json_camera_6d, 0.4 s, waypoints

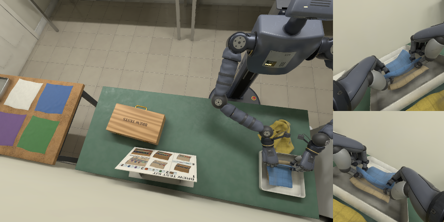R 637 321 1021, 35 66 66, -11 74 -67, 0, tips 16 39 125, 17 54 126, 7 45 63, -10 43 56, -22 42 51. L 735 333 1004, -29 57 77, 30 -71 63, 0, tips 17 -39 123, 16 -55 124, 6 -45 63, -10 -43 56, -22 -42 51. Base. Camera 1960, -10 -35 -93
{"right": {"position": [0.637, 0.321, 1.021], "rotation": [0.929, -0.162, -0.334, -0.112, 0.735, -0.668], "gripper": 0.000, "thumb": [0.016, 0.039, 0.125], "index": [0.017, 0.054, 0.126], "middle": [0.007, 0.045, 0.063], "ring": [-0.010, 0.043, 0.056], "little": [-0.022, 0.042, 0.051]}, "left": {"position": [0.735, 0.333, 1.004], "rotation": [-0.910, -0.414, -0.036, 0.299, -0.713, 0.634], "gripper": 0.000, "thumb": [0.017, -0.039, 0.123], "index": [0.016, -0.055, 0.124], "middle": [0.006, -0.045, 0.063], "ring": [-0.010, -0.043, 0.056], "little": [-0.022, -0.042, 0.051]}, "base": [0.000, 0.000, 0.000]}

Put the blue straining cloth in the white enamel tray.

{"right": {"position": [0.637, 0.318, 1.022], "rotation": [0.928, -0.153, -0.339, -0.110, 0.758, -0.643], "gripper": 0.002, "thumb": [0.015, 0.032, 0.125], "index": [0.015, 0.062, 0.126], "middle": [0.006, 0.045, 0.069], "ring": [-0.010, 0.041, 0.061], "little": [-0.021, 0.039, 0.056]}, "left": {"position": [0.735, 0.332, 1.004], "rotation": [-0.911, -0.410, -0.041, 0.299, -0.726, 0.619], "gripper": 0.004, "thumb": [0.015, -0.031, 0.124], "index": [0.015, -0.062, 0.125], "middle": [0.006, -0.044, 0.070], "ring": [-0.010, -0.039, 0.061], "little": [-0.021, -0.039, 0.056]}, "base": [-0.001, 0.000, 0.000]}
